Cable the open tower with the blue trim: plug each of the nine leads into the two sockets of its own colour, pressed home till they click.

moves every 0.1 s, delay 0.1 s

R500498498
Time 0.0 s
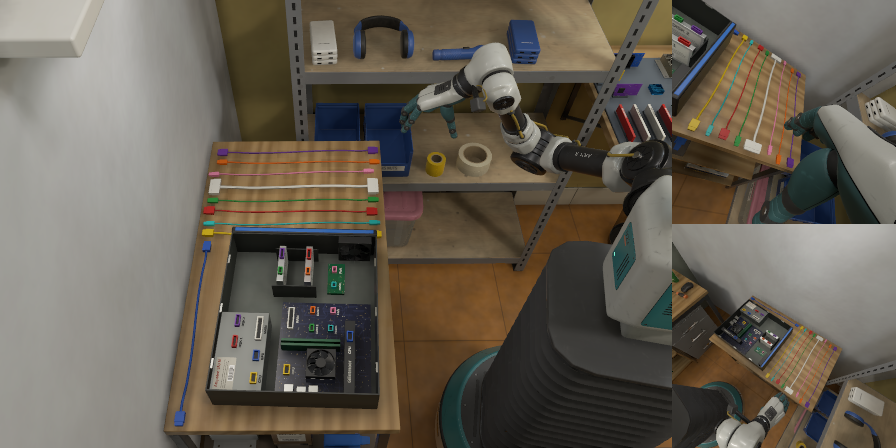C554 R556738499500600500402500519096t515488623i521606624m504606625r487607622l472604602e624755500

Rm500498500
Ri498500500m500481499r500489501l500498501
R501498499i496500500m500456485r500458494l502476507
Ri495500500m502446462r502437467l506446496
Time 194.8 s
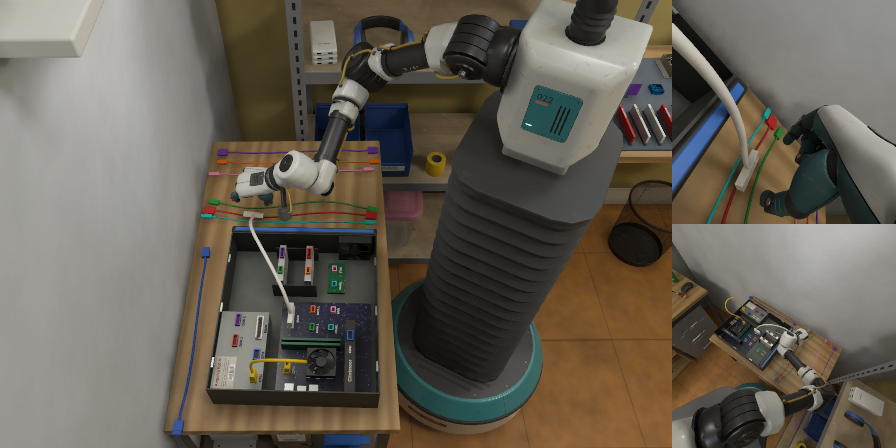C554 R446787482487594532401486500040t515509624i515584625m506544574r490540566l478539560e521721531

R499520497
R499514498
R500507499500499500500
hold
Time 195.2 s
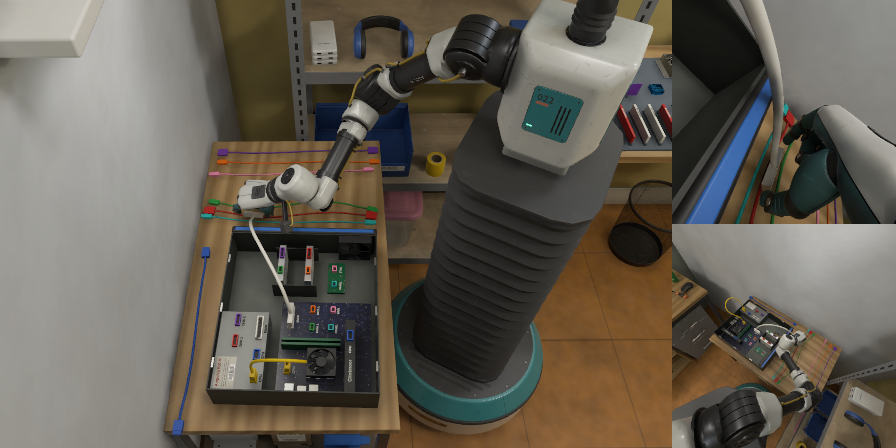C554 R446796481487594531401486500040t515509624i515584625m506544574r490540566l478539560e527731525

hold
hold
R501498499t500505500i501495500
hold
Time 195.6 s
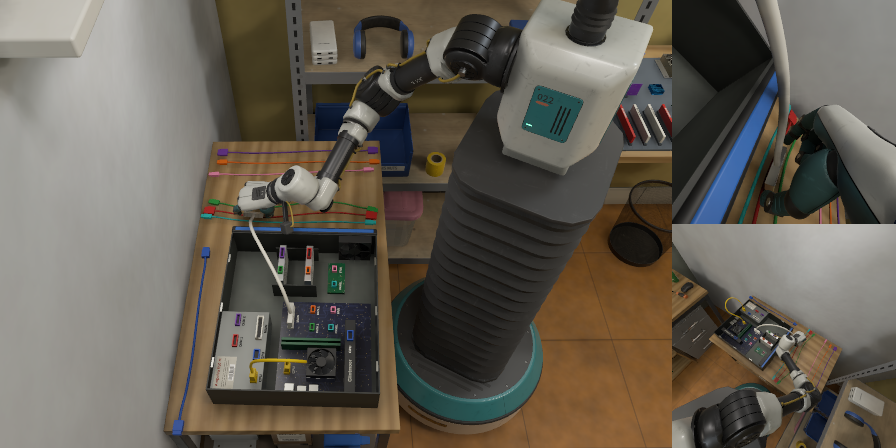C554 R446797481487594531401486499040t515509624i515584625m506544574r490540566l478539560e528731525

Rt500505500i500495500
Rt500504500i500495500
Ri500495500
Rt500504500i500495500
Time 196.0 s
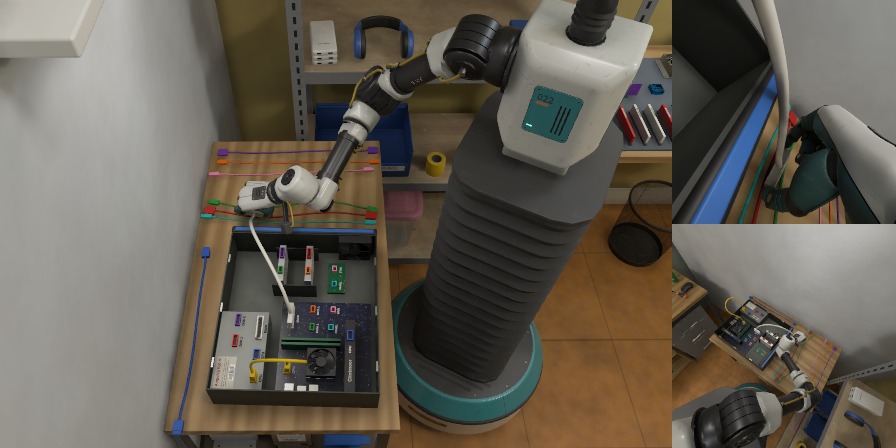C554 R446797481487594531401486499032t515514624i515579625m506544574r490540566l478539560e528731525

Rt501517497i502484497m500500498r500500498l501501498
Rt502529494i503472493m500500497r500500497
Rt502531492i503470491m500500497r500500497l501501497
Rt503532491i504468489m500500497r500500497
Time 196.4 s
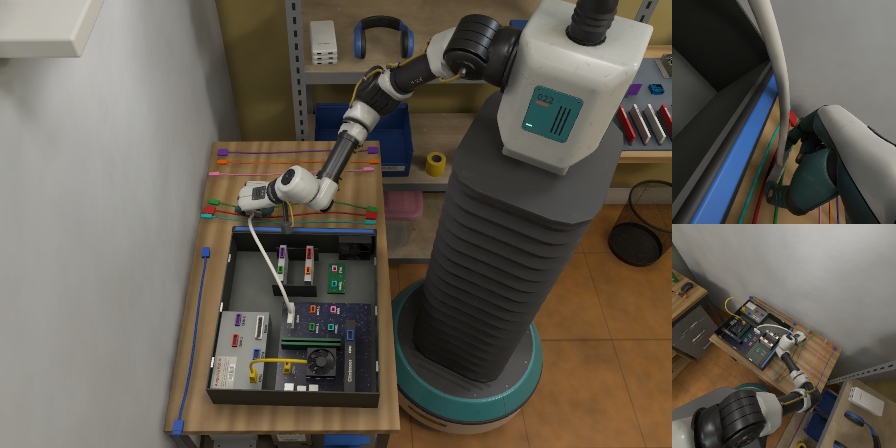C554 R446797481486594531401486499023t516520624i515573625m506544572r490540564l479540558e528731525

Rt502529491i504471490m500500497r500500497l501500498
Rt502526492i504475492m500500497r500500497l500500498
Rt501518496i502483496m500500497r500500497l500500498
Rt500512498i502489498m500500497l500500498
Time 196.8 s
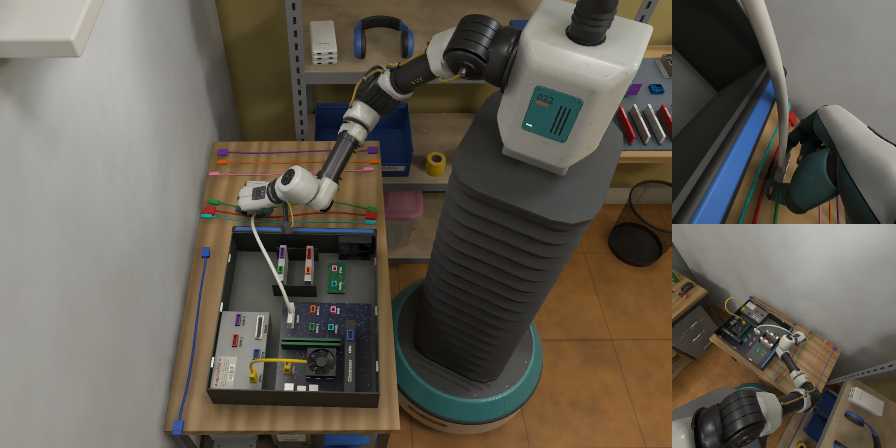C554 R446797481487594531401486499021t516521624i515570625m506544568r490540561l479540555e528731525

Rm500500497r500501497l500501498
Rt500511498r500500498l500500498
Rt500506499i501495499m500500501r500500501l501500500
Rt500495500i500506500m500500506r500498503l501499504
Rt499488500i499514500m500500509r500500506l500499504
